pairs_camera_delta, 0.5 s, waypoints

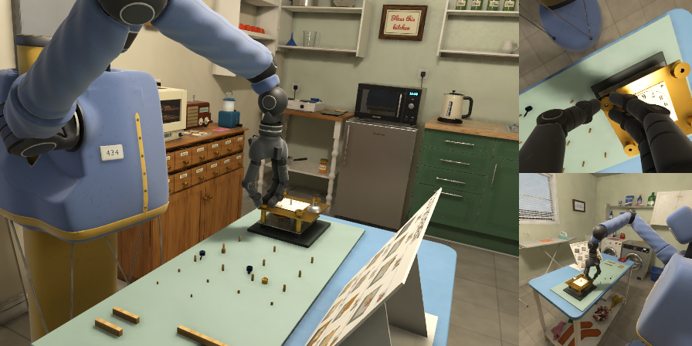R 13 70 1135, -8 96 26, 84 -8 54, 11, tips 0 -19 176, 15 15 177, -15 16 178. Base. Camera 472, 8 -96 -26

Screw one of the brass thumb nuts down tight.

position x=+1 y=-2 z=+1 rotation rx=-2.2 ry=+23.8 rz=+6.4 grip=+9 thumb thumb_x=+0 thumb_y=-5 thumb_z=+0 index index_x=+0 index_y=+6 index_z=+0 middle middle_x=+0 middle_y=+6 middle_z=+0 | base forward=+0 left=+0 turn_left=+0.0
